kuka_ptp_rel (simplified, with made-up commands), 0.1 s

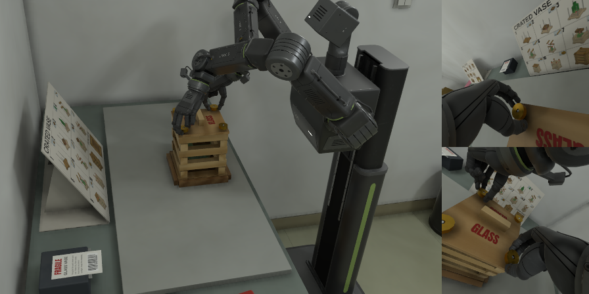R joints 148 31 -124 135 90 -69 109, 403 -102 1054, -1 0 -100, 97 -25 -1, 19, tips 12 23 105, 20 56 105, 5 54 105, -8 35 48, -18 35 43. L joints 137 0 -129 90 108 -78 117, 526 21 1056, 0 0 -100, -71 -71 0, 32, tips 12 -17 104, 20 -62 105, 5 -61 105, -8 -33 56, -18 -33 50. Torso joints 664. Base. Camera 769 1274 1788, -24 -82 -53, -97 25 5

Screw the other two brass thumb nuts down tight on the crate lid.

R: GRIP(4.5)
L: GRIP(32.2)
